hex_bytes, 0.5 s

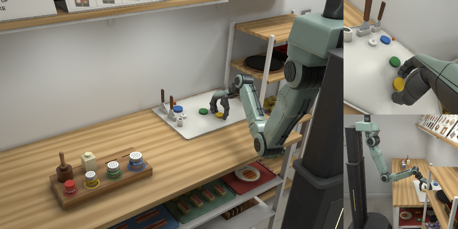R 265 905 1552, 0 100 0, -53 -1 85, 58, tips 19 18 149, 31 95 150, 9 95 150, -13 48 79. Base. Camera 928, 1 51 86, 100 -2 0

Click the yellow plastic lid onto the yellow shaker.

8007FB805800800800A5F7FF8488018007938008007937FF800800800800800800
